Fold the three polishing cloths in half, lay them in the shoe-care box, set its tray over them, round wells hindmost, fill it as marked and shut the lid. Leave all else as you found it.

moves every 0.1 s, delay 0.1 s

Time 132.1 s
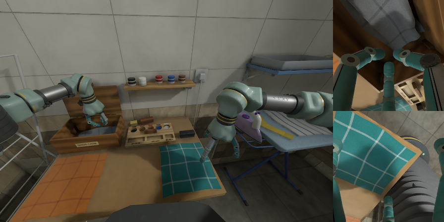C534 R552597326500600500515500401142t500418647i571541647m429541647e617540300 L409600372502600507486493599020t500518647i515492646m484492646e390542299 E497533

L497480485t500511500i509494500m491494500
L498485489499500501500i507496500m493496500
L499491493
Lt500502500i502498500m498498500
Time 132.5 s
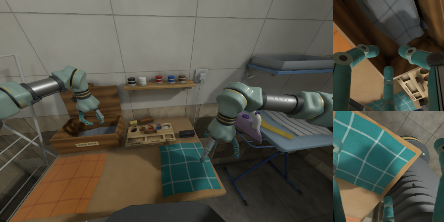C534 R552597326500600500515500401142t500418647i571541647m429541647e617540300 L407592367500600506486494599043t500530647i525486647m475486646e388537295 E497533

hold
hold
L505499496t500501500i501500500m499500500
L510499492t500503500i503499500m497498500
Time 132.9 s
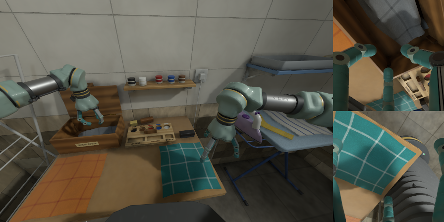C534 R552597326500600500515500401142t500418647i571541647m429541647e617540300 L407592366500600505486495599045t500531647i526485647m474485647e388536295 E497533

R500500499 L518498487499500500500
L524498483t500503500i503498500m497498500
R500502499499500500500 L530498479t500504500i504498500m496498500
R501502498 L534499477499499500500i503498500
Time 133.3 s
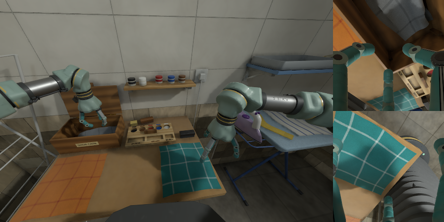C534 R552597326500600500515500401142t500418647i571541647m429541647e617540300 L413592362500600505486495599052t500534647i529483647m471483647e387536294 E497533

R500503498 L537499476t500505500i505497500m496498500
R500502498 L538498476498500500500t500503500i503498500
R500503499499500499500 L538498476498500499500t500505500i505497500m495497500
R500503499 L538498476498500499500t500503500i503498500m497498500
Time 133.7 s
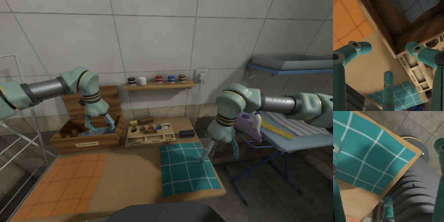C534 R552599326500600499515499401142t500418647i571541647m429541647e617541301 L428592354499600503485497599063t500540647i534480647m466480647e387535294 E497533

R500504498 L537499476498500499500t500506500i505497500m494497500
R500503498499500500500 L537499477t500503500i503498500m497498500
R500503498 L537499477498500500500t500506500i506497500m494497500
R501504498 L538499478t500503500i503498500m497498500
